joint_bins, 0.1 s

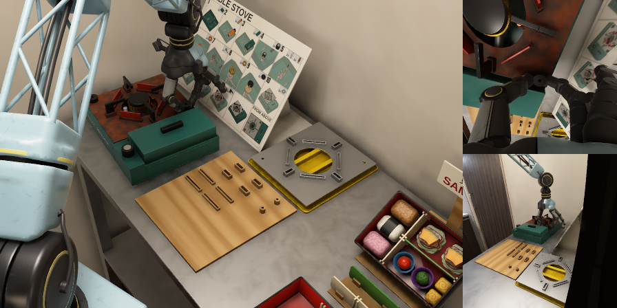R joints -25 50 -5 84 5 46 28, 773 285 95, -1 -1 -100, 99 -17 0, 21, tips 0 -24 175, 30 108 169, 0 21 177, -30 111 168. Torso joints 589. Camera -116 -457 969, 61 41 -68, 56 -83 1

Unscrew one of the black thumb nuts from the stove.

129 127 128 128 128 129 127 11 128 128 128 128 126 129 128 128 128 128 126 129 128
